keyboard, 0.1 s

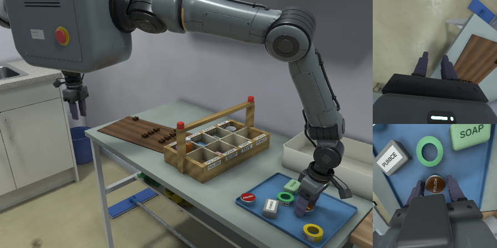R 344 644 821, -14 98 15, 73 0 68, 60. L -474 520 1314, 0 100 0, 51 1 86, 34. Base. Camera 666, -1 40 92, 100 3 0

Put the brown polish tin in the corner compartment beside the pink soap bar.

R> x16
